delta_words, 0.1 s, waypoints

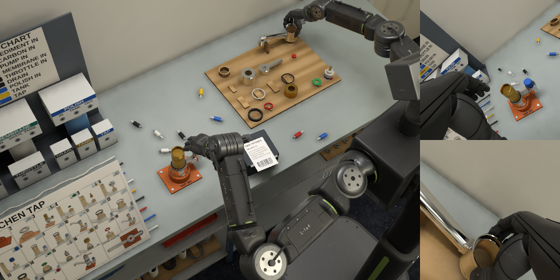R 326 1533 1528, -12 99 -9, -54 1 84, 47, tips 13 9 105, 18 68 106, 3 69 105, -10 62 102, -23 63 92. L -7 1296 802, 0 100 0, 65 0 -76, 81, tips 13 10 103, 18 -89 104, 3 -90 105, -11 -90 102, -24 -88 86. Base. Camera 1597, 0 83 55, 100 -1 0

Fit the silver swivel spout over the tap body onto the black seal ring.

R up 20 tipaway 0 close 14t502543485i499474493m501484496r501495499l500500500 L left 1 down 1 tipaway 0 B500500500
